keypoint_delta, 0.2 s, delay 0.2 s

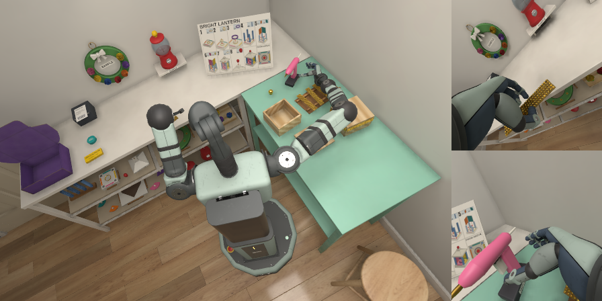R 214 1065 1026, -77 34 53, 57 0 82, 76, tips 13 -5 104, 18 83 105, 3 84 105, -10 84 102. L -516 1032 759, -2 100 1, 66 2 -75, 11, tips 14 -22 91, 15 -55 92, 5 -37 57, -8 -32 50. Base. Camera 1173, -18 86 47, 98 20 0

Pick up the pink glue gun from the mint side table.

R492505507496498494499500502t500500500i500499501m500500500r500501500 L499500500494500509508501492t500497499i501505498m500500500r500500500 B500500500
